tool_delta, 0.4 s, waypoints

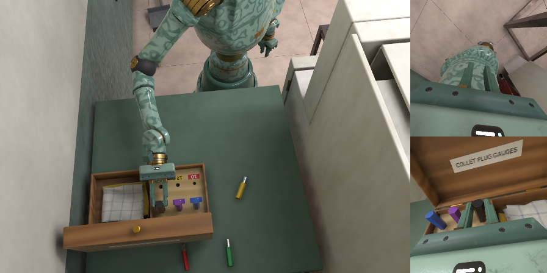R -169 1137 411, 8 26 -96, -100 -1 -9, 26. L 281 1520 1378, 0 100 1, 63 1 -78, 24. Base. Camera 2086, -2 87 50, 100 2 0

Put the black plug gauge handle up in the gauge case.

R496500501500501501474 L500500500499500500500 B500500500
